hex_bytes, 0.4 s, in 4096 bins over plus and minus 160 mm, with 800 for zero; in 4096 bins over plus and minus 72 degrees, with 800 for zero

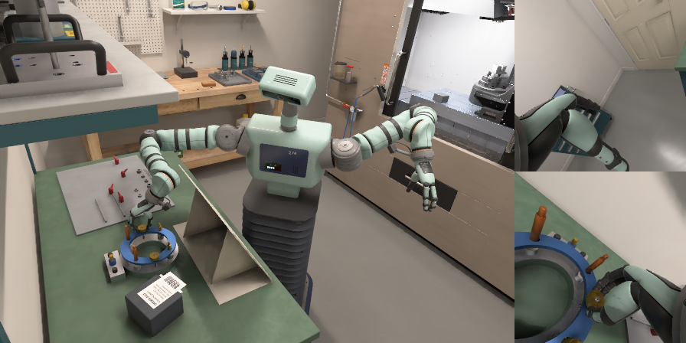R -365 806 966, 2 100 -1, -98 2 -19, 23, tips 12 22 104, 20 57 105, 6 57 105. L 514 578 876, 0 100 0, -19 0 98, 81, tips 13 10 103, 18 -89 104, 3 -90 105. Base. Camera 882, 2 50 87, 100 -5 0

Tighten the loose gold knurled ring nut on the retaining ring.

7F97FF8007FA80185DE698178047F68008008008008008008008067FD800800800000800800800800800800800800800800800800
